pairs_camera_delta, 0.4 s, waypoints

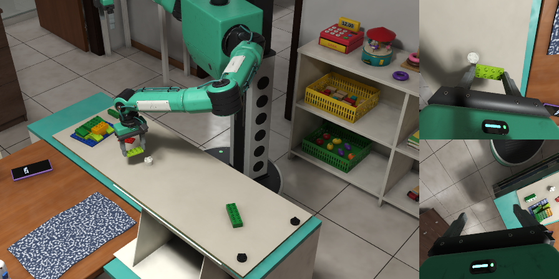R -450 -520 2237, 2 80 59, 51 50 -70, 110. L -280 37 1874, 3 81 59, -86 31 -40, 63. Base. Camera 1224, -1 -81 -59

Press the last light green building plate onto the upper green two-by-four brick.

R: position x=+0 y=+0 z=+1 | L: position x=-99 y=-67 z=+93 rotation rx=-0.3 ry=-10.4 rz=-6.9 grip=-10 | base forward=+0 left=+0 turn_left=+0.0
